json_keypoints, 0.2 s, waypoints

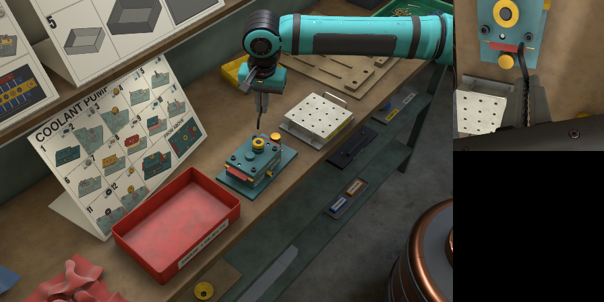R 780 225 146, -2 -7 -100, 99 16 -3, 5. Camera 454 1112 961, 30 -63 -72, -90 -43 -1
{"arm": {"points": [781.7, 233.3, 265.7, 767.4, 223.4, 146.3, 791.8, 227.3, 145.6]}}

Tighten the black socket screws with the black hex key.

{"arm": {"points": [729.5, 248.6, 264.4, 720.1, 236.2, 145.0, 738.5, 244.0, 144.4]}}
